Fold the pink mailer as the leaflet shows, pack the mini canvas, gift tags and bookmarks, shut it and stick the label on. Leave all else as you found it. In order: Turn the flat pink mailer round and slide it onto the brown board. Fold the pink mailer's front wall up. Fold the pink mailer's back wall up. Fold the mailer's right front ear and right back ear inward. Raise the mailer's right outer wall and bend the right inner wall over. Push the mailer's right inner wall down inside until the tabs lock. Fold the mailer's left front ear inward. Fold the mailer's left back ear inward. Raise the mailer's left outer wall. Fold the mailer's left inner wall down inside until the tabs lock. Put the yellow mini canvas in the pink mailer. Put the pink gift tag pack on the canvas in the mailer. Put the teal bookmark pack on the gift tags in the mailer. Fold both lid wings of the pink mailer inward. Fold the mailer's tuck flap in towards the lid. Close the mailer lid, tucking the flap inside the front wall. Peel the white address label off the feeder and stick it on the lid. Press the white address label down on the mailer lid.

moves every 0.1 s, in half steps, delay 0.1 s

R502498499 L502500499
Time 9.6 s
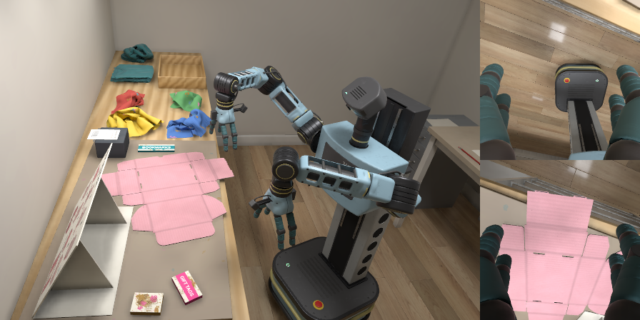C535 R501680547500600500547500412112t519434631i519566631m481566631r481434631e545643607 L541684436500600500453500588112t519566631i519434631m481434631r481566631e617643431

R502496499 L502496499
R502490499e499492498 L502490499e496492501
R502482501e499482498 L502480501e498482501
R502470501e499470498 L502470501e498472501
R502460501e499460498 L502460501e498462501
R502448499e499452496 L502450499e498454501
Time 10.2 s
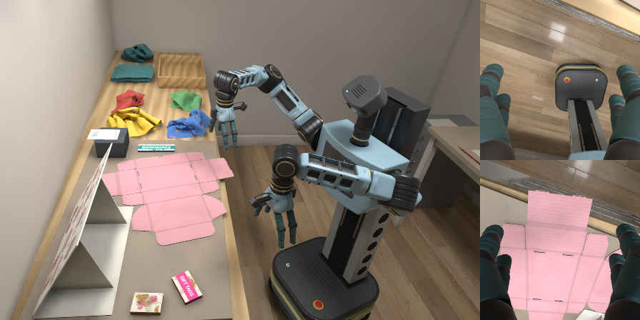C535 R501677547500600500547500412112t519434631i519566631m481566631r481434631e545639607 L541680436500600500453500588112t519566631i519434631m481434631r481566631e617639432

R502440499e499446496 L502440499e497448503
R504434499e498444494 L502434499e497444503
R504434501e499442496 L504436501e497444503
R502440501e499444496 L504440501e496444501
R502444501e499444496 L502444501e498446501
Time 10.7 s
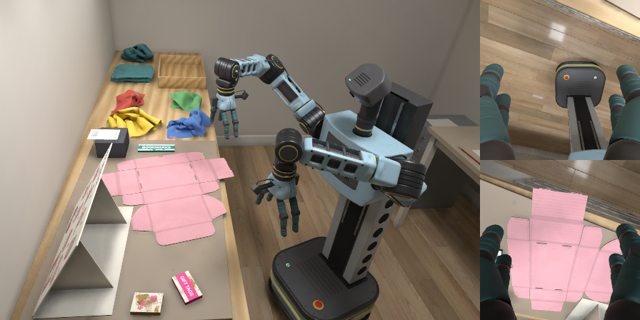C535 R501666547500600500547500412112t519434631i519566631m481566631r481434631e545630607 L541669436500600500453500588112t519566631i519434631m481434631r481566631e616630432

R502444499e499444496 L502444499e496446501
R502442499e499444496 L502444499e496446501
R502444499e499446498 L502446499e498446501
R502444501e499446498 L502444501e498446501
R502446501e498446499 L502446501e498448501
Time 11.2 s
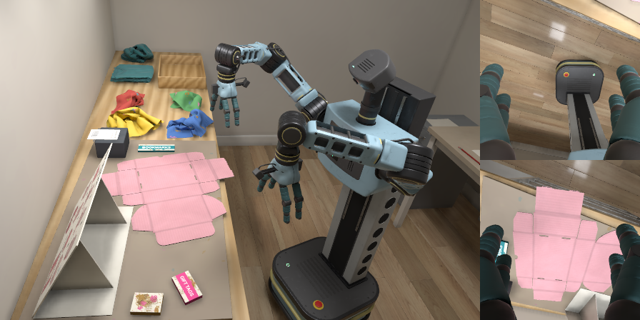C535 R501654547500600500547500412112t519434631i519566631m481566631r481434631e545618607 L541657436500600500453500588112t519566631i519434631m481434631r481566631e616618432

R502444501e499446496 L502444501e498446501
R502446499e499446496 L504446499e498448501
R504446499e499446496 L504446499e498448501
R504444499e499446496 L504444499e496448501
R504446501e498446499 L502446501e496448501
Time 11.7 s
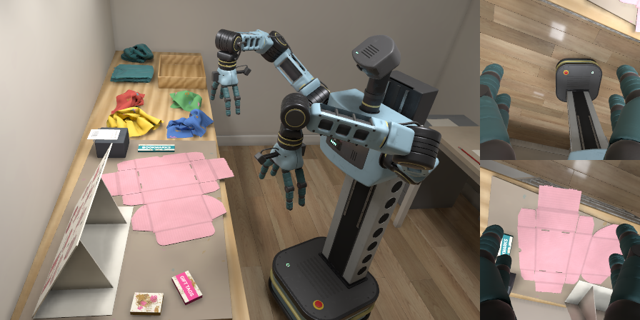C535 R501643547500600500547500412112t519434631i519566631m481566631r481434631e545607607 L541646436500600500453500588112t519566631i519434631m481434631r481566631e616607432

R502444501e498446499 L502444501e496448501
R502446501e498446499 L502448501e496448499
R502442499e499444496 L502444501e496446501
R502442499e499444496 L502444499e496446501
R502444499e499444496 L502444499e496446501
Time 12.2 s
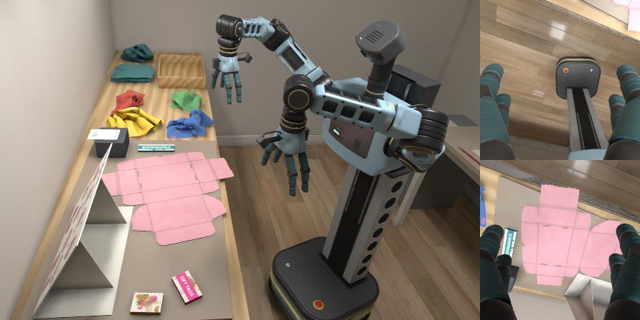C535 R501630547500600500547500412112t519434631i519566631m481566631r481434631e545593607 L541634436500600500453500588112t519566631i519434631m481434631r481566631e616593432

R502444501e497446497 L504444499e498446501
R504446501e498446499 L504444501e498446501
R504444501e499446496 L504444501e498446501
R504446499e499446496 L502446501e496448501
R502446499e499446496 L502446499e496448501
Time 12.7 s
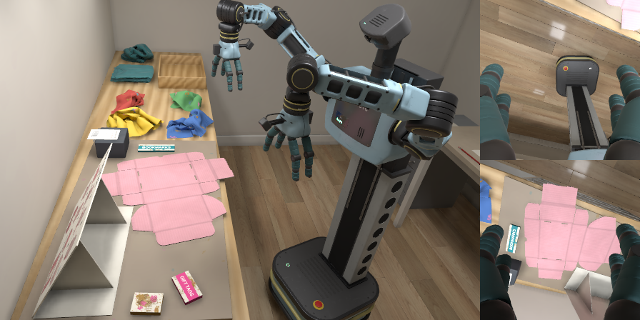C535 R501620547500600500547500412112t519434631i519566631m481566631r481434631e545584607 L541623436500600500453500588112t519566631i519434631m481434631r481566631e617584432

R502450499e498446499 L502450499e496448499
R502456501e496448501 L502456499e499448496
R502464501e498458501 L504464501e499458496
R502474501e498470499 L504474501e498472499
hold
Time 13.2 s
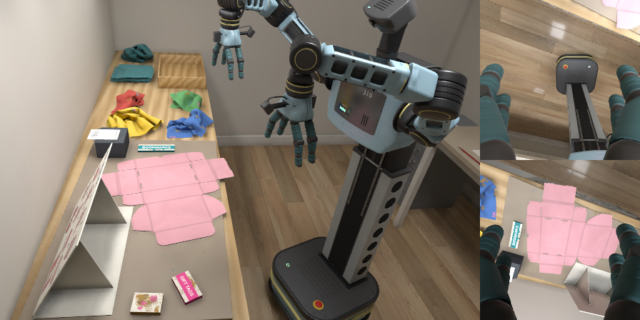C535 R501610547500600500547500412112t519434631i519566631m481566631r481434631e545573607 L541613436500600500453500588112t519566631i519434631m481434631r481566631e617572431

hold
hold
R504496499
hold
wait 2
B499499497
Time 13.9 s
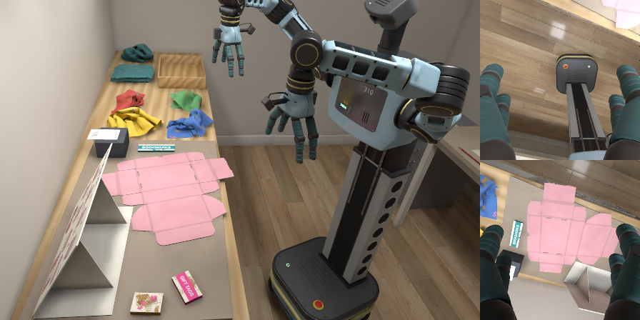C535 R501609547500600500547500412112t519434631i519566631m481566631r481434631e545572607 L541612436500600500453500588112t519566631i519434631m481434631r481566631e617572431

B496497486
B491494471
B486491457
B482489446
B479487437
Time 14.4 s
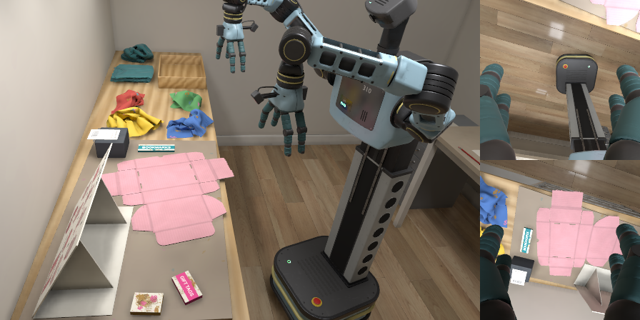C535 R505609564500600500538500407112t519434631i519566631m481566631r481434631e558572624 L534612450500600500462500593112t519566631i519434631m481434631r481566631e608572440

B478486431
B477485429
B477486430
B479487434
B481488442
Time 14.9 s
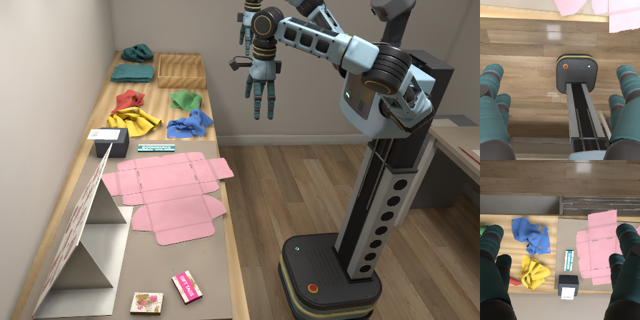C535 R525609610500600500512500401112t519434631i519566631m481566631r481434631e591572653 L524612493500600500488500599112t519566631i519434631m481434631r481566631e591572463

B485490453
B489493465
B494496480
hold
hold
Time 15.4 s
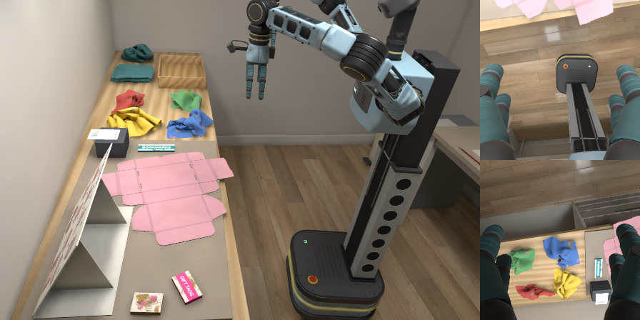C535 R541609631500600500499500400112t519434631i519566631m481566631r481434631e607572663 L523612515500600500502500600112t519566631i519434631m481434631r481566631e586572474

hold
hold
hold
hold
hold
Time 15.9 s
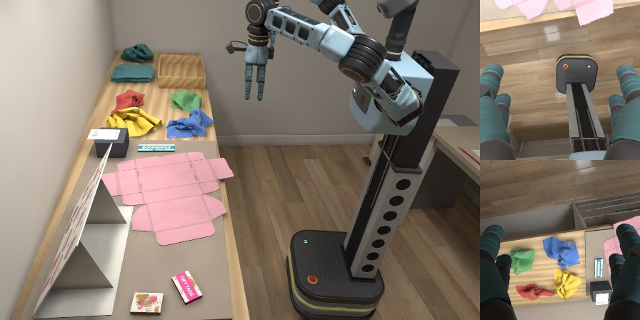C535 R540609631500600500499500400112t519434631i519566631m481566631r481434631e607572663 L522612514500600500501500600112t519566631i519434631m481434631r481566631e586572474

hold
hold
L504502501502500499500
L509508510507500496500
L517520522516500491500
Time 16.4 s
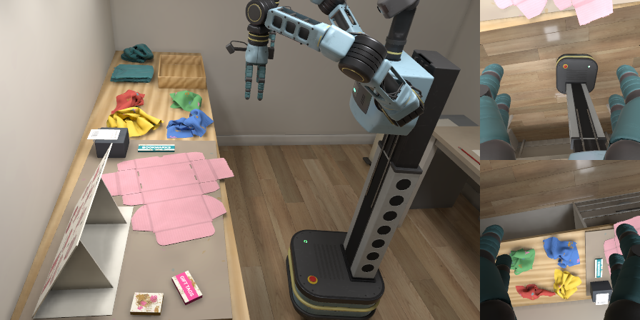C535 R540609630500600500499500400112t519434631i519566631m481566631r481434631e607572663 L522612514500600501501499600112t519566631i519434631m481434631r481566631e586572474

L523536537527498484500e490520488
L534548553538496474500e487528483
L544554566548492465500e485536477
L557552581560486455500e485546471
L569544592570480446500e485556463
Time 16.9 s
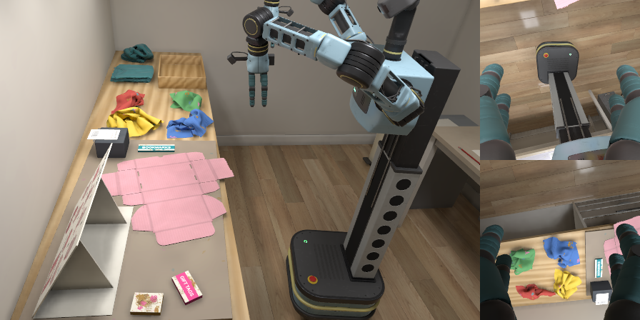C535 R540609631500600500499500400112t519434631i519566631m481566631r481434631e607572663 L529621525515596524497477597112t519566631i519434631m481434631r481566631e584578470

L575530599577472436500e486564458
L573508600581464422500e489572455
L562484592586454408500e494578452
L544462579586444394500e501588446
L517448560584438380500e507590446
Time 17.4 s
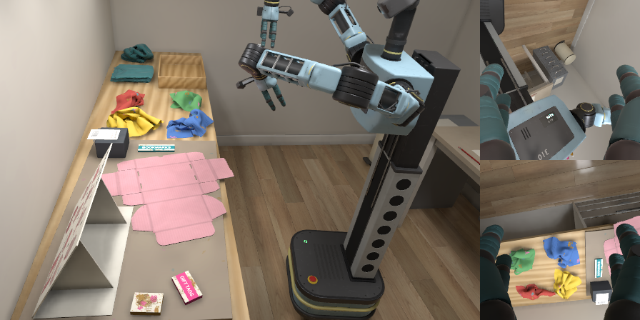C535 R540609631500600500499500400112t519434631i519566631m481566631r481434631e607572663 L543623547542552574454441567112t519566631i519434631m481434631r481566631e583591460

L489446534580436366500e513596446
L463456515577438357500e516598454
L446476508575448351500e513600467
L449498517577462359500e498614494
L466510541582478382500e484628523
